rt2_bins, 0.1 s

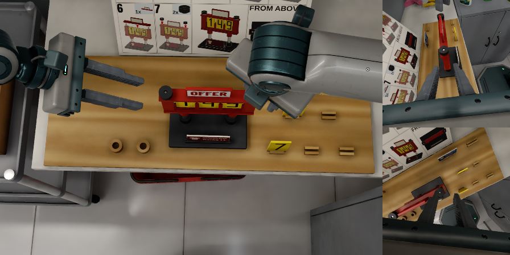R 571 -114 237, 12 -3 -99, -59 -81 -4, 36. L 586 117 197, 0 -74 -67, -100 -1 0, 36. Base. Camera 314 -18 1040, 24 3 -97, 3 -100 -3

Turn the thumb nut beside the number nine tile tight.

0 124 124 129 125 123 141 183 128 136 135 128 128 128 183 128 128 128
